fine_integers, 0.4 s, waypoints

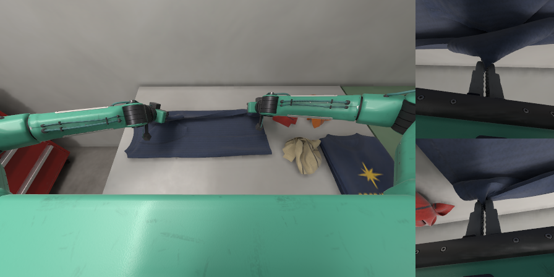R 680 -240 857, 64 1 -77, -2 100 0, 5. L 608 205 905, 67 -21 -71, 33 94 3, 5. Base. Head 0 58. Camera 124 1 1454, 53 0 -85, 0 -100 0
68030,-23965,85659,-189,24497,64,454,60811,20534,90457,4168,23264,-1246,450,0,0,0,10,10113

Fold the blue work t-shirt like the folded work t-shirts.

66851,-23934,84343,-175,23537,51,600,57644,20554,87070,4174,23055,-1191,643,5,-2,1,12,10113
